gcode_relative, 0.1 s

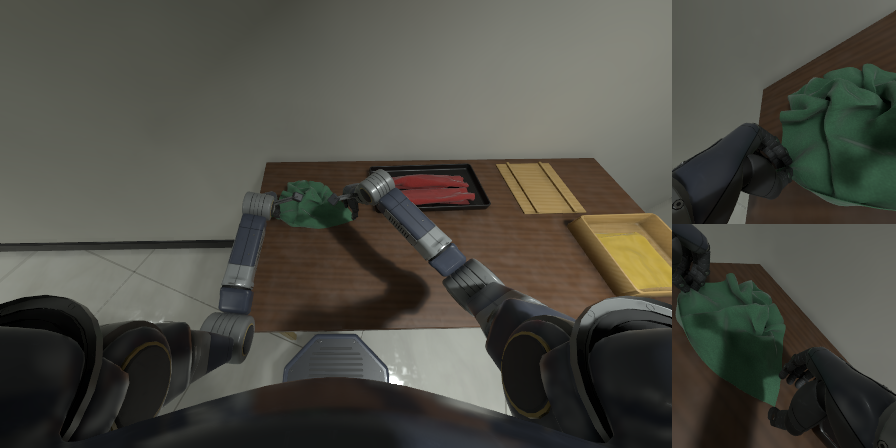R 559 -50 48, -8 0 -100, 95 30 -7, 43, tips 15 18 124, 21 76 125, 4 76 125, -13 76 122, -28 79 110. L 566 211 13, 2 -3 -100, -95 -31 -1, 0, tips 15 -42 122, 21 -56 124, 4 -58 124, -12 -55 121, -28 -57 110. Base. Head 0 57. Camera 103 0 673, 54 0 -84, 0 -100 0

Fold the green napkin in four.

T1 G91 G1 X1.5 Y1.1 Z0.7 A0.1 B0.0 C-3.3 S44.5
T1 M100 (index) 0.0 1.0 0.0
T2 G91 G1 X0.0 Y0.0 Z0.0 A0.0 B0.0 C0.0 S0.4
